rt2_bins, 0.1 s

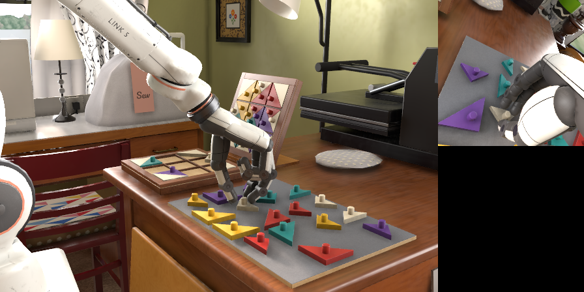R 537 123 42, 2 -1 -100, 98 -18 2, 17, tips 21 46 176, 34 84 178, 9 84 178, -14 57 94, -31 55 85. Camera 89 -664 371, 44 87 -24, 89 -45 0

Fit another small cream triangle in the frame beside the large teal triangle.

0 128 128 127 128 128 128 237 128 129 128 128 126 128 128 127 128 128 128 128 128 128 128
